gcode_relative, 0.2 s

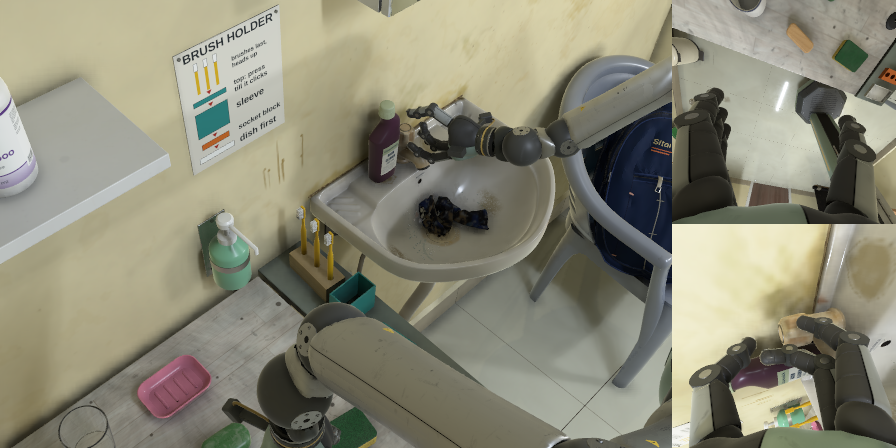R 707 -367 188, 95 -2 -30, -30 0 -95, 8, tips 0 -42 145, 23 23 146, 0 -16 121, -23 23 147. L 460 446 338, 0 0 -100, 0 -100 0, 126, tips 0 76 145, 23 -74 147, 0 -74 147, -23 -74 147. Base. Camera 233 755 1259, 34 -57 -75, -85 -53 1

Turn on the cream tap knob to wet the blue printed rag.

T1 G91 G1 X0.0 Y0.0 Z0.0 A0.0 B0.0 C0.0 S9.2
